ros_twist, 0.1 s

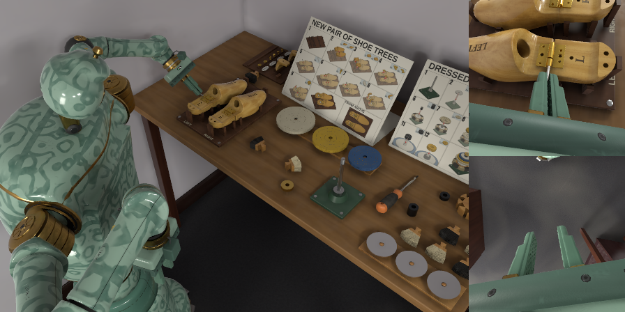R 325 -249 1118, 0 0 -100, 21 98 -1, 30. L 214 615 924, 67 -27 -69, -58 -77 -26, 2. Base. Camera 592 -752 1982, -13 70 -71, 99 13 -6

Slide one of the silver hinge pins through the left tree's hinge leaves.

right_twist: {linear: {x: 0.000, y: 0.000, z: 0.000}, angular: {x: 0.00, y: 0.00, z: 0.00}}
right_gripper: {position: 0.030}
left_twist: {linear: {x: 0.020, y: -0.014, z: -0.002}, angular: {x: 0.00, y: 0.00, z: 0.00}}
left_gripper: {position: 0.000}
cmd_vel: {linear: {x: 0.000, y: 0.000}, angular: {z: 0.00}}
